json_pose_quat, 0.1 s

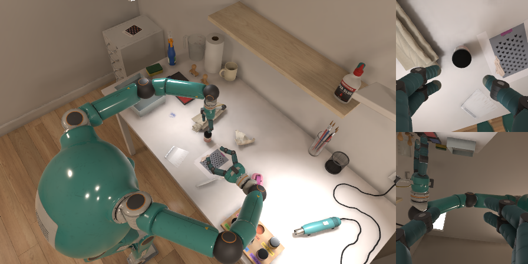R 470 -205 256, 0 100 -9, -98 -2 -20, 59, tips 0 -39 145, 12 38 146, -12 38 147. L 606 0 141, -2 -1 -100, -46 -89 2, 57, tips 0 37 145, 12 -36 147, -12 -37 146. Base. Camera 7 -601 1305, 38 42 -82, 77 -64 3
{"right": {"position": [0.470, -0.205, 0.256], "rotation": [0.524, -0.571, 0.465, 0.428], "gripper": 0.059, "thumb": [0.000, -0.039, 0.145], "index": [0.012, 0.038, 0.146], "middle": [-0.012, 0.038, 0.147]}, "left": {"position": [0.606, 0.000, 0.141], "rotation": [0.006, 0.971, -0.237, -0.009], "gripper": 0.057, "thumb": [0.000, 0.037, 0.145], "index": [0.012, -0.036, 0.147], "middle": [-0.012, -0.037, 0.146]}, "base": [0.000, 0.000, 0.000]}

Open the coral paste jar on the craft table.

{"right": {"position": [0.470, -0.192, 0.263], "rotation": [0.544, -0.544, 0.455, 0.449], "gripper": 0.060}, "left": {"position": [0.608, -0.002, 0.129], "rotation": [-0.004, 0.966, -0.258, -0.002], "thumb": [0.000, 0.038, 0.145], "index": [0.012, -0.037, 0.147]}}
